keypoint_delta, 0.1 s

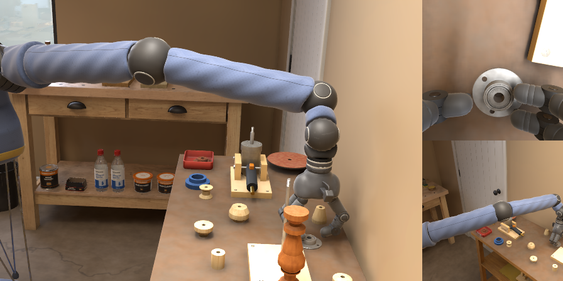R 272 624 1130, 1 100 -1, -100 1 -9, 41, tips 0 -32 159, 15 31 160, -15 31 160. Base. Camera 1504, 1 32 95, 100 -4 0

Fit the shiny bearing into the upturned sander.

R501511500495500498504500500t500500500i500500500m500500500 B500500500
